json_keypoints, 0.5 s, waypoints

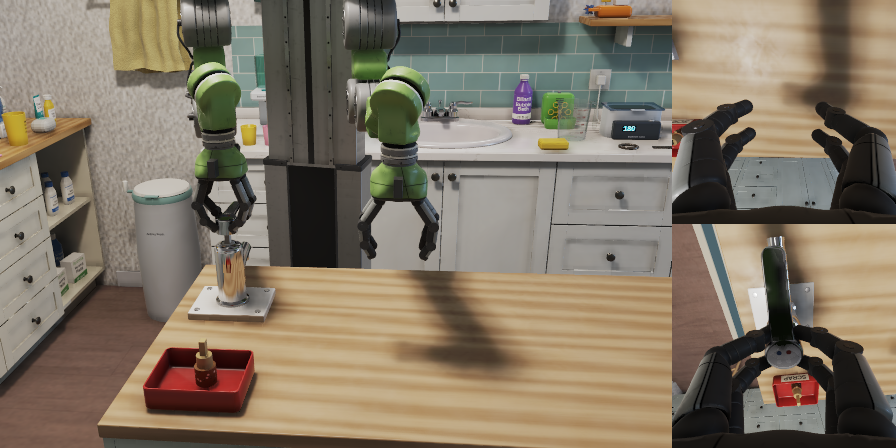R 483 24 180, 2 2 -100, -14 99 2, 15, tips 20 -14 143, 18 17 145, -18 17 145, -18 -18 144. L 535 369 189, -1 0 -100, -20 98 0, 70, tips 19 43 147, 18 -43 147, -18 -43 147, -18 43 146. Base. Camera 1562 591 633, -89 -29 -36, -30 95 -2
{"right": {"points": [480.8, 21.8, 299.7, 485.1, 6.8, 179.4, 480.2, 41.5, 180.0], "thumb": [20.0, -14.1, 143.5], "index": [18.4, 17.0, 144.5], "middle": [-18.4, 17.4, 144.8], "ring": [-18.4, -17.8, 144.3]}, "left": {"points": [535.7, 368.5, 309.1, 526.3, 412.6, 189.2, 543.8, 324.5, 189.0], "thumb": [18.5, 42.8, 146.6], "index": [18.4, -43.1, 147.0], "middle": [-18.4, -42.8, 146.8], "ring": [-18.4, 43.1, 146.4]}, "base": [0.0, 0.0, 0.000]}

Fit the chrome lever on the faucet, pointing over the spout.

{"right": {"points": [480.5, 21.4, 268.0, 483.8, 14.0, 147.8, 481.0, 33.9, 148.2], "thumb": [17.1, 22.9, 117.4], "index": [20.4, -37.0, 95.5], "middle": [-16.4, -36.6, 93.8], "ring": [-16.4, 36.2, 96.2]}, "left": {"points": [535.3, 368.5, 309.2, 525.9, 412.8, 189.2, 543.5, 324.3, 189.1], "thumb": [18.5, 43.0, 146.6], "index": [18.4, -43.4, 147.0], "middle": [-18.4, -43.2, 146.9], "ring": [-18.4, 43.4, 146.4]}, "base": [0.0, 0.1, 0.001]}
